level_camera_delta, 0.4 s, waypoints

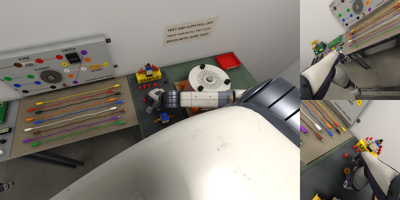R 25 709 379, 0 100 0, -52 0 85, 17, tips 17 24 107, 17 70 107, 7 43 75, -10 40 66, -21 39 59. L -465 592 -56, 0 100 0, 56 0 -83, 96, tips 15 12 123, 21 -106 124, 4 -106 125, -13 -107 122, -28 -104 102. Base. Head -34 60. Camera 1524, 0 87 50, 100 0 0

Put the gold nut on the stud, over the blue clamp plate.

R499525500500500500499t500500500i500500500m500500500r500500500l500500500 L500500500 B500500500 E499499
